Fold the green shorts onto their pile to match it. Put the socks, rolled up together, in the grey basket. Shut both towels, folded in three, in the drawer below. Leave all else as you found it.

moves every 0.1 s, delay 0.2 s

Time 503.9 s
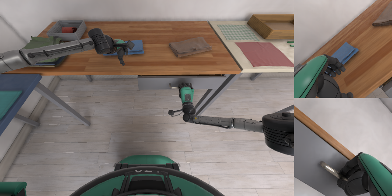C557 R553637363499551586499414551000t515540623i520553625m504552625r488557621l473554609e596573270 L470593375508598519487520403054t515488625i521419625m504419625r487418622l473416609e399538285 E500549

R499497483e506497497
R499497483l501499499
R499497483
R499497483
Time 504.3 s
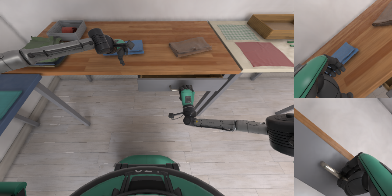C557 R553637358500551586499414551000t515540623i519553625m504552625r488557621l473554609e598572269 L470593375508598519487520403054t515488625i521419625m504419625r487418622l473416609e399538285 E500549

R499497483
R499497482
R499497482
R499497483
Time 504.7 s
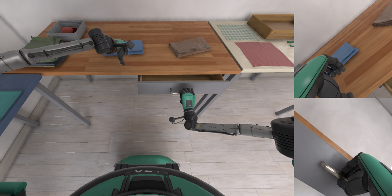C557 R553638351499551586499414551000t515540623i519553625m504552625r488557621l473555608e601572266 L470593375508598519487520403054t515488625i521419625m504419625r487418622l473416609e399538285 E500549

R499497483
R499497483l500499500
R499497482
R499497483
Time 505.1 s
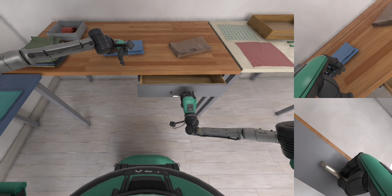C557 R553638346499551586499414551000t515540623i519553625m504552625r488557621l473555608e603572264 L470593375508598519487520403054t515488625i521419625m504419625r487418622l473416609e399538285 E500549

R499497483
R499497483e504498497
R499497482e504498498
R499497483
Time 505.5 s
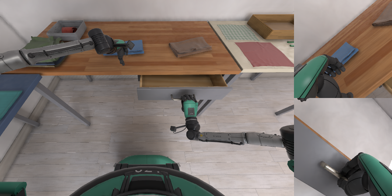C557 R553638339499551586499414551000t515540623i519554625m504552625r488557621l473555608e605571262 L470593375508598519487520403054t515488625i521419625m504419625r487418622l473416609e399538285 E500549

R499497483
R499497482
R499497482
R498497483
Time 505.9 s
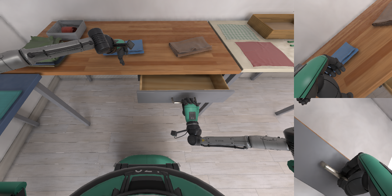C557 R553637334499551586499414551000t515540623i519554625m504552625r488557621l473555608e606571261 L470592375508598519487520403054t515488625i521419625m504419625r487418622l473416609e399538285 E500549

R498497483
R498497484
R499497485
R499497488
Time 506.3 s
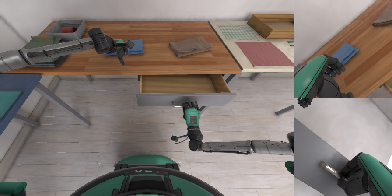C557 R553637327500551586499414551000t515540623i519554625m504552625r488557621l472555608e607571258 L470592375508598519487520403054t515488625i521419625m504419625r487418622l473416609e399538285 E500549

R498497491
Rt504528487i501487494l500498500
hold
hold
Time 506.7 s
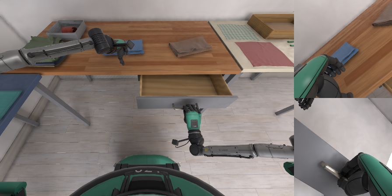C557 R553637324500551586499414551000t515540623i519553625m504552625r488557621l472555608e608571257 L470592375508598519487520403054t515488625i521419625m504419625r487418622l473416609e399538285 E500549

R498497496
Ri498488495l500497499
R498497494
R498497493
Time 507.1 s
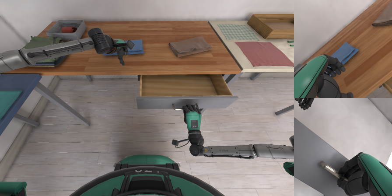C557 R553637323500551586499414551000t515540623i522553625m504552625r488557621l473555609e608571257 L470592375508598519487520403054t515488625i521419625m504419625r487418622l473416609e399538285 E500549

R498497492
R498497491
R498497491
R498497491
